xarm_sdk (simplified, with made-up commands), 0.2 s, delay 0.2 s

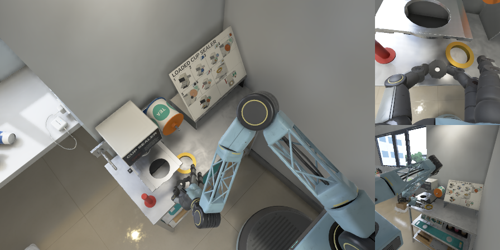R 646 275 73, 74 -8 -67, 0 -99 12, 34, tips 0 -30 174, 30 99 175, 0 28 177, -30 100 175. Base. Camera 361 377 1281, 38 -25 -89, -65 -75 -7
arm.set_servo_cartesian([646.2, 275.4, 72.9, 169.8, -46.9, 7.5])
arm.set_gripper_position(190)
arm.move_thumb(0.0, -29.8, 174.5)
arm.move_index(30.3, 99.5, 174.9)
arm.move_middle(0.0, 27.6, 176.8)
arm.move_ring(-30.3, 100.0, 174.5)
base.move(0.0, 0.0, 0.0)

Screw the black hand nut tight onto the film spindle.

arm.set_servo_cartesian([641.6, 237.0, 101.1, 150.6, -51.8, 34.5])
arm.set_gripper_position(108)
arm.move_thumb(0.0, -0.3, 162.5)
arm.move_index(30.3, 99.1, 175.1)
arm.move_middle(0.0, -18.8, 153.6)
arm.move_ring(-30.3, 99.7, 174.7)
base.move(-0.1, 0.0, 0.0)
